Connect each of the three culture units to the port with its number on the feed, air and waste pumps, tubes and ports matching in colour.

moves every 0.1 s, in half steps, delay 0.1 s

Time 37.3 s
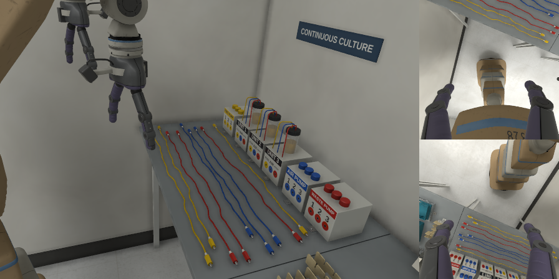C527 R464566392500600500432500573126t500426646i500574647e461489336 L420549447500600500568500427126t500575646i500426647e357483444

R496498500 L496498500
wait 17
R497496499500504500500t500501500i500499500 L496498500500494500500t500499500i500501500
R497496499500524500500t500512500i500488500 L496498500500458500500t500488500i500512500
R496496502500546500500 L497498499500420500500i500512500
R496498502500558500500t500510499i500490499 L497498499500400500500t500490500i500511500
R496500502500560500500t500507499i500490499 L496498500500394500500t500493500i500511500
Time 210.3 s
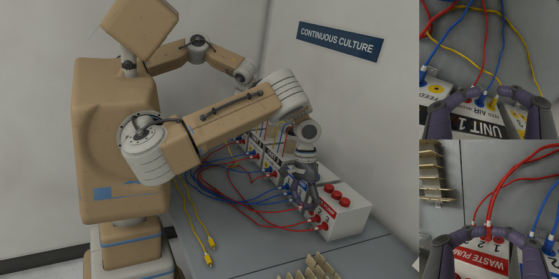C527 R578639426510596474467527590005t500488629i500510630e539547405 L531638544486598511420483558025t500521630i500480631e490551541

Rt500519488i500469465 L473494514495462494500e478498539
R498498496 L476496515497462493500e478504539
L477496517498460495500
L479496516498460495500
L479494516498460495500
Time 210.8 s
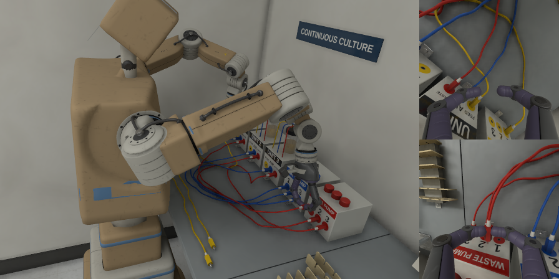C527 R578639426510596474467527590005t500488629i500510630e539547405 L525638548489599503405489528025t500521630i500480631e482549552

L476494515499462492500e472494530
L475494513499462492500e469490529
R498496495 L473494512501462493500
L474496512501462493500
L474496512501462493500
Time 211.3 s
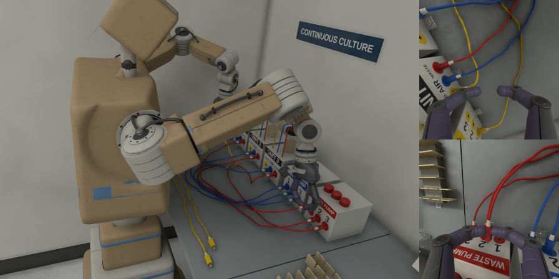C527 R578638426510596474467527590005t500488629i500510630e539547405 L520637552495600500400495494025t500521630i500480631e474548561

L474496512499462494500
L478496510500470496500
L485496505501478497500
L492496501
L497496499500496500500
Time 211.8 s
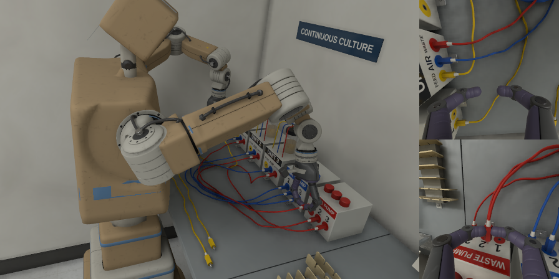C527 R578638426510596474467528590005t500488629i500510630e539547405 L515637555500600500405500468025t500521630i500480631e466550567

hold
R498498496
hold
hold
hold
R498498496 L498496496
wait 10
B500505500
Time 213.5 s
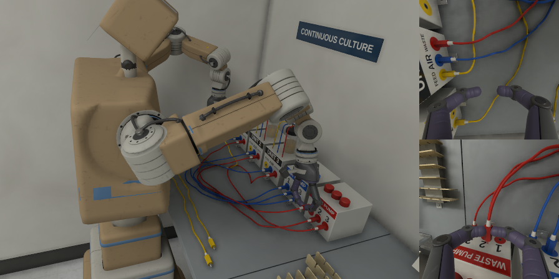C527 R578638426510596474467528590005t500488629i500510630e539547405 L515637555500600500405500468025t500521630i500480631e466550568

B500512501
B500513501
hold
hold
hold
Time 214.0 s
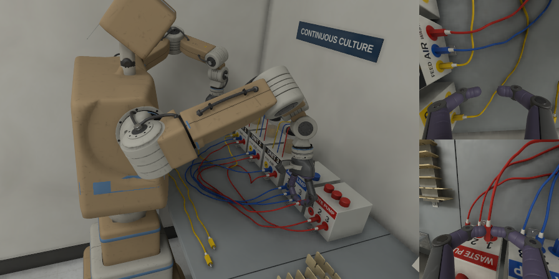C527 R577638430510596474467528590005t500488629i500510630e538547409 L514637559500600499405500467025t500521630i500480631e464550571

hold
hold
hold
hold
hold
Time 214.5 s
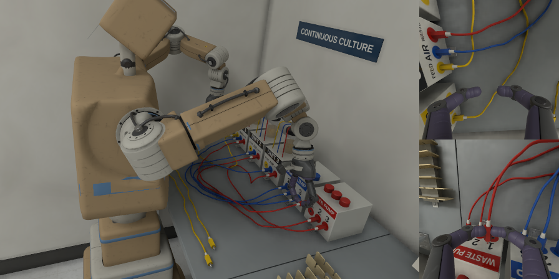C527 R577638429510596474467528590005t500488629i500510630e538547408 L514637558500600500405500467025t500521630i500480631e464550571

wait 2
R499510498
R502524499
R503538503
R506542504e508546514
R511536504e507550516
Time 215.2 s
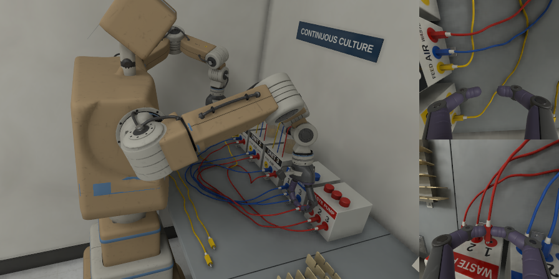C527 R578644430510596474466528590005t500488629i500510630e539551410 L514637558500600500405500467025t500521630i500480631e464550571

R515522504e501540522
R515510504e495526524
R515502504
R512498503
R511496504
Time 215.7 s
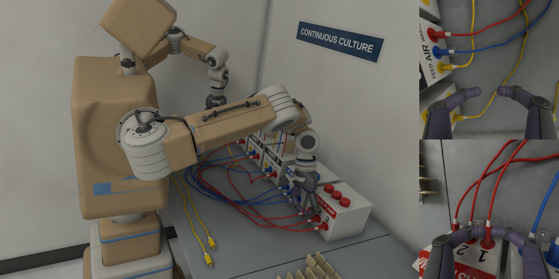C527 R582649432509596474467528590005t500488629i500510629e539558414 L514637558500600500405500467025t500521630i500480631e464550571

R512496503
R512498503
R514498502
R514498502
R512496501
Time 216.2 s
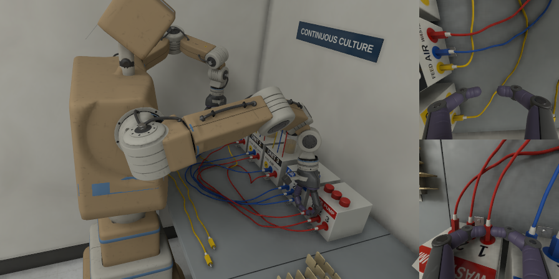C527 R584649432509596474467528590006t500487629i500510629e538561417 L514637558500600500405500467025t500521630i500480631e465550571

R512496503t500522483i500469472e494522516
R514498502
R515498504
hold
hold
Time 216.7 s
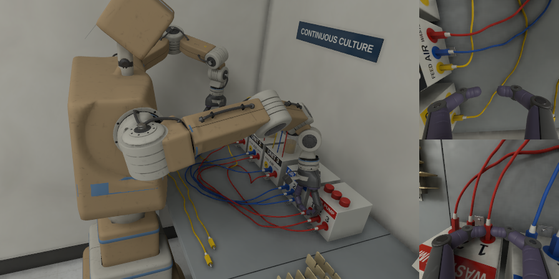C527 R584649433509596474467528590006t500488629i500510629e538563418 L514636558500600500405500467025t500521630i500480631e465550571

hold
R503500497
R494498496
R491498495
hold
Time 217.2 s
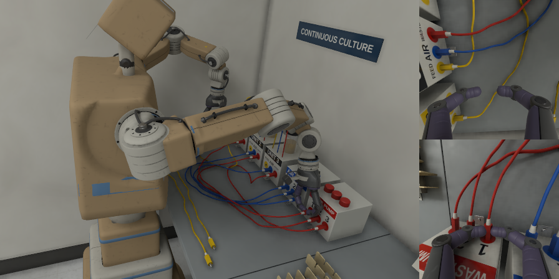C527 R584649433510596474467528590005t500488629i500510629e539562416 L514637559500600500405499467025t500521630i500480631e465550571

hold
hold
Rt500517487i500474479
Rt500506496i500490494
Rt500499500i500501500
Rt500497500i500503500
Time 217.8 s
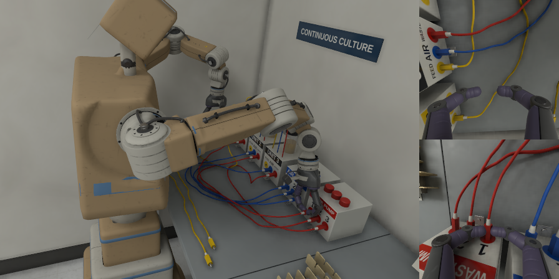C527 R584648433510596474467527590006t500487629i500510630e539561415 L514637558500600500405500467025t500521630i500480631e464550571

Rt500495500i500505500
R496500495t500492500i500510501
Rt500492501
Rt500497501i500507501
Ri500506501
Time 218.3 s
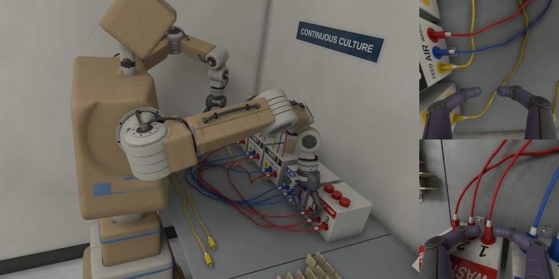C527 R584649432510596474467527590022t500478630i500516630e539561415 L514637558500600500405500467025t500521630i500480631e464550571

Rt500501500i500506501
R496496500t500501500i500506501
R491482504t500501500 L496498502
R485464507500502500500i500506502 L493498508503500501500
R474452505502510499500 L488496512504500500500
R466452502504520500500i500499500 L485496516505500502500
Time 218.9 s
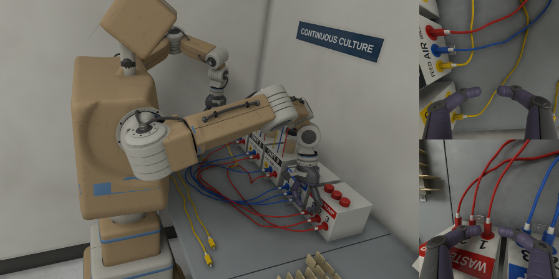C527 R582644434510596475467527591027t500480630i500523631e539559415 L513637560499600501405500467025t500521630i500480631e464550571

R461466496505530502500i500497499e499472487 L482496519507500501500
R460482489506536504500e501476482 L483498525508500503500
R460490489508538503500e506482473 L480498529508500503500
R459492488510540502500i500499500e509486467 L475498533510500502500
R460494489509540500500i500499500e508486464 L474498534512500503500e492492501
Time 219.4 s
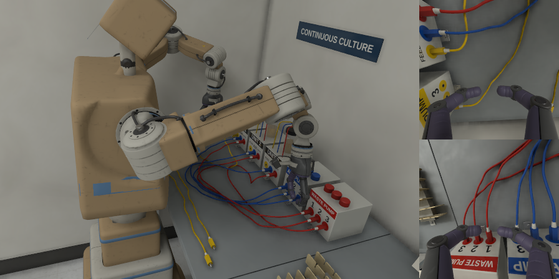C527 R573638433502598479494521598025t500480630i500521631e539550409 L509637566497600506405500467025t500521630i500480631e462549573

R459496488507540501500e508488464 L473498536511500504500e494484496
R457496488507540501500 L474498536511500504500
R458498490509538500500 L474498536511500504500
R460498489508538499500e507494457 L473498536512500503500
R460498489508538499500e504492461 L473498538512498503500
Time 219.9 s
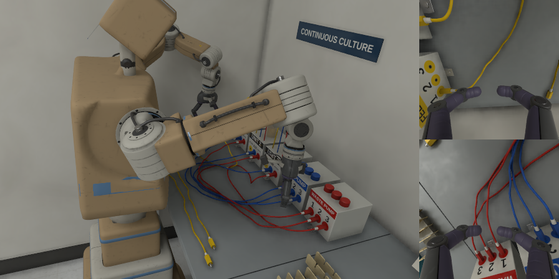C527 R563638431496599486528515595024t500480630i500520630e542547397 L502637576494599515405499467025t500521630i500480631e458547574

R458498490507540497500e504496461 L473498538512498503500
R458502490507540497500e506506460 L473498538511500504500
R460506489507540497500 L474498536511500504500
R460510489507540497500 L474498536511500504500
R460516489507538497500 L476498530510500502500
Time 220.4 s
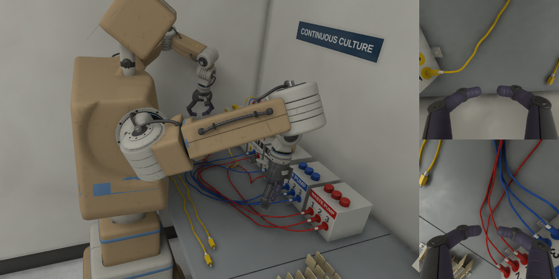C527 R553639429496600494559507581024t500480630i500520630e543547386 L496638587491597525406500467025t500521630i500480631e455547576

R458522490505538496500 L478498530510500502500
R460524489505538496500 L480498524508500503500
R463522490505536496500 L485496520507500501500
R468518492505530496500 L487496515505500502500
R476512495503522497500 L492496510504500500500
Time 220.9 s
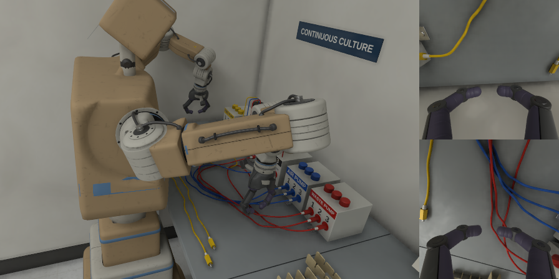C527 R543645427499600499582501558024t500480630i500520630e545552379 L491638594489595531406500467025t500521630i500480631e452548577

R488506497502512499500 L494498505
R495502498
hold
hold
hold
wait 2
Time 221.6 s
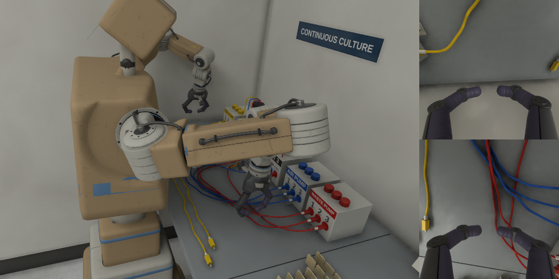C527 R541646427500600500586500551024t500480630i500520630e545554379 L490638595489594532406500467025t500521630i500480631e451548578

hold
R499498498
hold
R499498498
hold
B496499500
B485496500
B470493499
B456490499
B447487499
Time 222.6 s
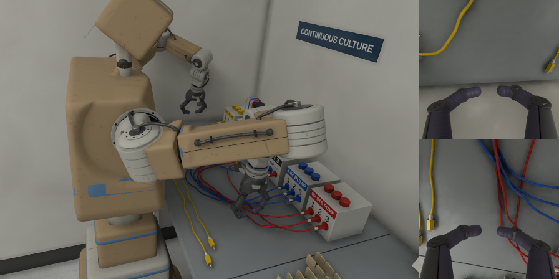C527 R537646424499600500586501551024t500480630i500520630e540554375 L486638592489594532406500467025t500521630i500480631e446548574

B443486499
B448487498
B457490499
R505500502500500500500 B470493499
hold
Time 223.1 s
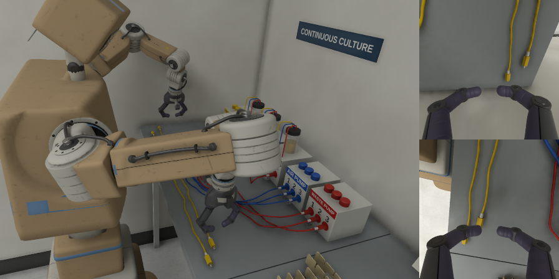C527 R514646408500600500586500551024t500480630i500520630e518554360 L464637576489594532405501467025t500521630i500480631e425549559

hold
hold
hold
hold
hold
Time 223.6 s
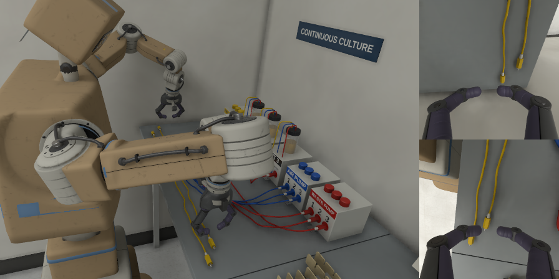C527 R512646407500600500586500551024t500480630i500520630e515554358 L462638575489594532405500467025t500521630i500480631e422549557

hold
hold
hold
hold
L486504504503500501500
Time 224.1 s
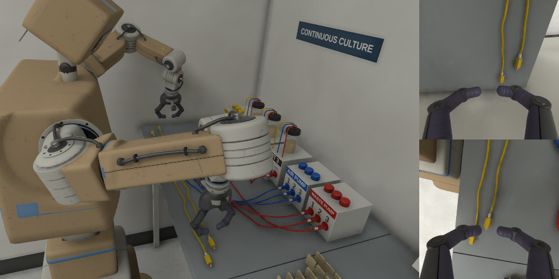C527 R512646406500600500586500551024t500480630i500520630e515554358 L462638575489594532405500467025t500521630i500480631e422549558

R498498496 L474512510505500502500
L458524519508500503500
R500496496 L447530524511500504500
L451528522510500502500
R498498496 L461520515508500503500
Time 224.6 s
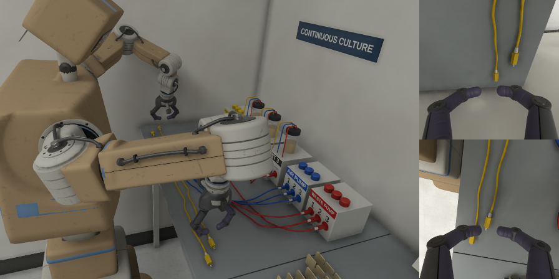C527 R512646406500600500586500551024t500480630i500520630e515554358 L454642579487592537405500467025t500521630i500480631e418552560

L479510507
R498498496
hold
hold
R499512498500496500500 L498512496
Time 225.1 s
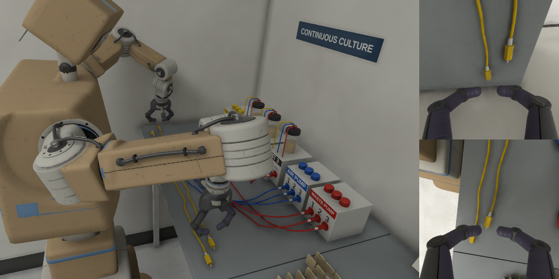C527 R512646406500600500586500551024t500480630i500520630e515554357 L449646581486591540405500467025t500521630i500480631e416554561

R499526498500490500500 L498528496502498499500
R498540496500488500500 L499540498
R498544496499490498500 L501540497
R497540497499494498500 L501534497
R497530499 L499526498
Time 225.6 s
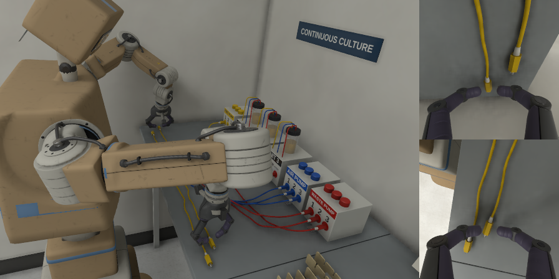C527 R512655406500600499582500557024t500480630i500520630e516559359 L449654581486590540406500467025t500521630i500480631e419558562

R499516498 L499514498
hold
R499502498 Lt500501500i500501500
Lt500498499i500506498
Rt500504501i500495500 Lt500494497i500512495
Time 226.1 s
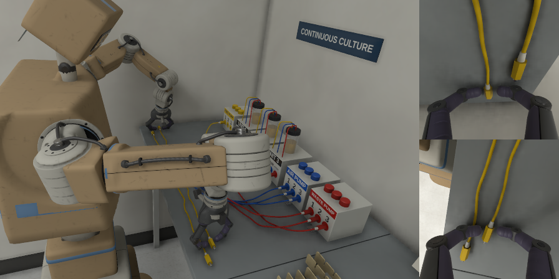C527 R512657406500600499582500557024t500480629i500520630e517561360 L450657581486590540406500467023t500520629i500480630e420560562

Lt500485493i500523487
Rt500499500 Lt500479487i500530477
R501502497502500499500t500498500i500495500 Lt500481489i500526481
Ri500495500 Lt500483491i500523486
Lt500482489i500525484
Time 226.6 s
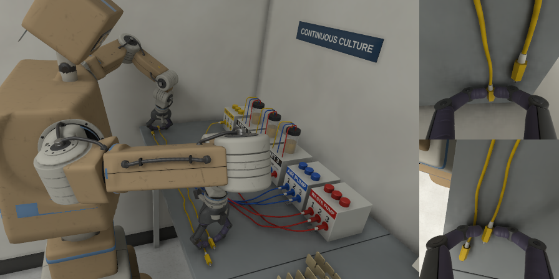C527 R512657406500600500582500558017t500480629i500514630e517562360 L450657581486590540406500467008t500514628i500490626e420560562

Ri500496500 Lt500480486i500527479
Ri500496500 L497500499t500479484i500529476
Ri500496500 Lt500477483i500531474
Rt500505499i500494497
Rt500516493i500481487 Li500532474
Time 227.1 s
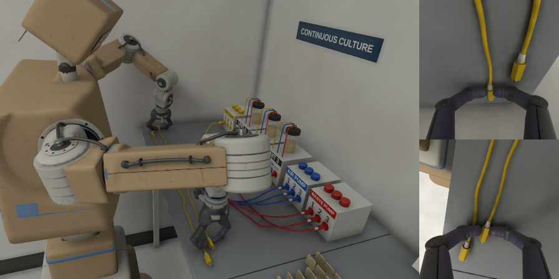C527 R512657406500600500582500558012t500480629i500509630e517562360 L450657581486591540406500467008t500513628i500489628e420560562

Rt500524486i500471474
R499500498t500525484i500469471
Rt500522486i500470474
Rt500522486i500469473
Rt500523485i500468472
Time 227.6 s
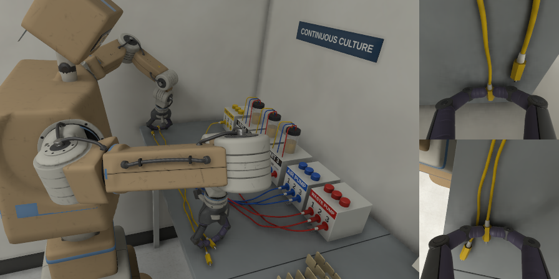C527 R512657406500600500582500558006t500485628i500508629e517561359 L450657581486591540406500467007t500513629i500489628e420560562

Rt500523484i500467470
hold
hold
hold
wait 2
R497494497 L498482496
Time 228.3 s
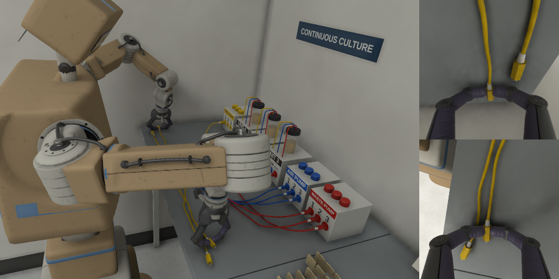C527 R512657406501600500582499558006t500486628i500508629e517561359 L450657581486591540406500467007t500513629i500489629e420560562

R497484499 L500460496
R498468501500498500500t500524483i500465468 L508440490498508501500i500532471
R501454502 L519430485495518502500t500479484i500531472
R508452503499492503500 L529436482491528504500t500482487i500527477
R520458504496484506500t500524480i500465465e492466512 L536448482489534505500t500485490i500524482
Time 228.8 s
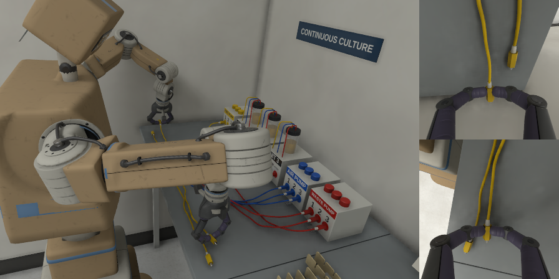C527 R512652407501600500581500558005t500486630i500508631e516558359 L452647580488591539404499472006t500512629i500489629e417555561

R527472507494478507500e496476520 L539462480489538505500t500489493i500519487
R531482506495476504500 L540470482490538507500t500490494i500517489
R532486503495476504500 L542478481490538507500
R532486503494476505500 L539486480490536507500
R530486504494476505500 L539492480491536509500
